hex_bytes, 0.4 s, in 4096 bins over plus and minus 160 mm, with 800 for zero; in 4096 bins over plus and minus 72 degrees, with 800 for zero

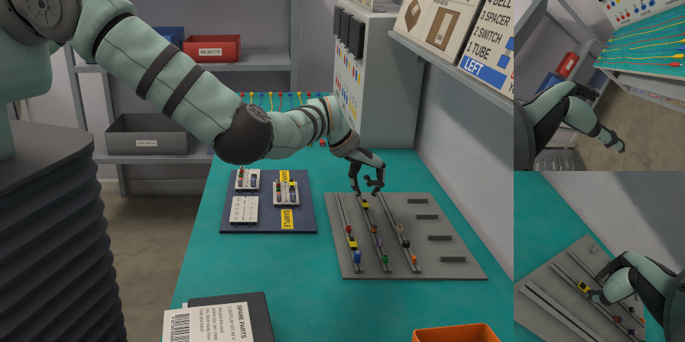R 228 458 876, 2 100 0, 100 -2 -3, 11, tips 13 22 104, 13 56 105, 5 37 62. L -360 255 1283, 0 100 0, -38 0 -92, 81, tips 13 10 103, 18 -89 104, 3 -89 105. Base. Camera 511, -1 42 91, 100 2 0

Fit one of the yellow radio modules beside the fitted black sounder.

8077FF896800800800DB5800800800800800800800800800800800800800800800000800800800800800800800800800800800800
